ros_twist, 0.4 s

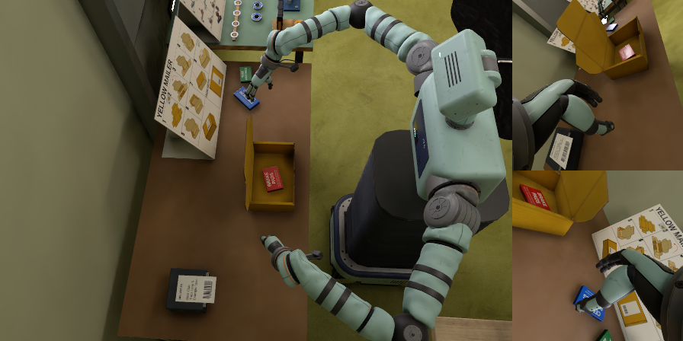R 564 -285 928, 0 1 -100, 77 64 0, 69, tips 13 -2 104, 17 80 105, 3 80 105. L 491 295 974, 0 0 -100, -63 78 0, 40, tips 13 -13 104, 18 -66 105, 4 -66 105. Base. Camera 478 605 2183, 6 -42 -90, -100 -6 -4

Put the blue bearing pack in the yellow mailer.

right_twist: {linear: {x: 0.137, y: -0.138, z: -0.062}, angular: {x: 0.01, y: -0.01, z: 0.18}}
right_gripper: {position: 0.069}
right_thumb: {thumb_x: 0.000, thumb_y: 0.000, thumb_z: 0.000}
right_index: {index_x: 0.000, index_y: 0.000, index_z: 0.000}
right_middle: {middle_x: 0.000, middle_y: 0.000, middle_z: 0.000}
left_twist: {linear: {x: 0.000, y: 0.000, z: 0.000}, angular: {x: 0.00, y: 0.00, z: 0.00}}
left_gripper: {position: 0.040}
left_thumb: {thumb_x: 0.000, thumb_y: 0.000, thumb_z: 0.000}
left_index: {index_x: 0.000, index_y: 0.000, index_z: 0.000}
left_middle: {middle_x: 0.000, middle_y: 0.000, middle_z: 0.000}
cmd_vel: {linear: {x: 0.000, y: 0.000}, angular: {z: 0.000}}
